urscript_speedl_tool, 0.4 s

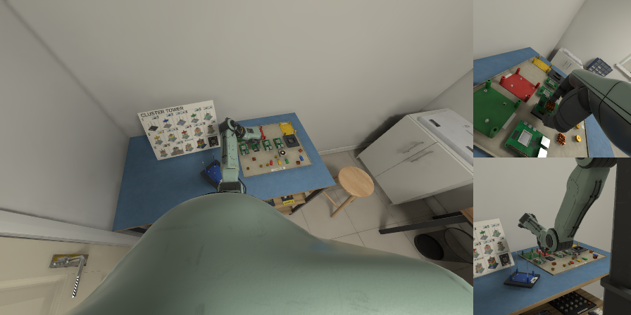R 104 788 611, 15 98 9, 95 -17 26, 17, tips 20 31 148, 20 81 150, 8 53 77, -13 50 68. Base. Camera 870, 0 85 53, 100 0 0

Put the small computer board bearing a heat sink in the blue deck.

speedl(in_tool([-0.065, -0.147, -0.164, 0.01, 0.04, -0.34]), a=5)
rq_move(250)
set_thumb([0.000, 0.000, 0.000])
set_index([0.000, 0.000, 0.000])
set_middle([0.000, 0.000, 0.000])
set_ring([0.000, 0.005, -0.002])
set_base([0.000, 0.000, 0.000])
